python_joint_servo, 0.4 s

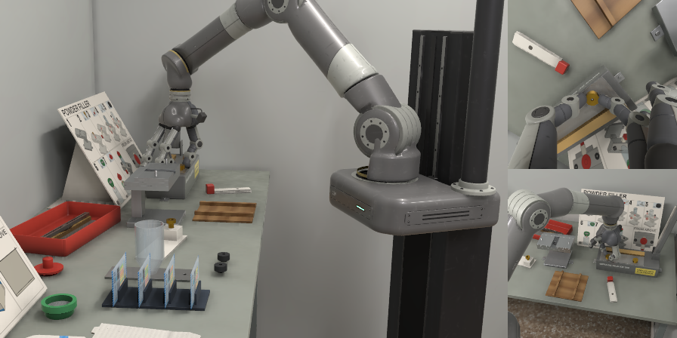R joints 57 38 0 82 -19 70 -100, 410 -523 96, 0 0 -100, 91 41 1, 19, tips 0 -22 175, 30 100 174, 0 20 177, -30 102 173. Torso joints 691. Base. Camera 819 1273 493, -32 -92 -22, -94 33 2
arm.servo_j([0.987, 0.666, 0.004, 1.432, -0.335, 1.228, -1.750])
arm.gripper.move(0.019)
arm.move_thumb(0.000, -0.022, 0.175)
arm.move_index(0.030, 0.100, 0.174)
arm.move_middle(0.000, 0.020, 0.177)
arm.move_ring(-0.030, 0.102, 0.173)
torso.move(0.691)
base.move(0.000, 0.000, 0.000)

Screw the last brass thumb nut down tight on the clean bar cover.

arm.servo_j([0.986, 0.663, 0.008, 1.428, -0.347, 1.237, -1.773])
arm.gripper.move(0.026)
arm.move_thumb(0.000, -0.026, 0.175)
arm.move_index(0.030, 0.106, 0.171)
arm.move_middle(0.000, 0.023, 0.177)
arm.move_ring(-0.030, 0.106, 0.171)
